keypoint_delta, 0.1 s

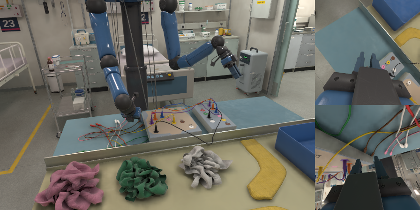R -133 556 1015, 16 75 64, -97 0 24, 40. L 446 376 1166, 48 80 -35, -59 1 -80, 21. Base. Camera 630, -1 42 91, 100 3 0

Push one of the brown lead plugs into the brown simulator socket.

R493513512495497501539497498 L500500500 B500500500
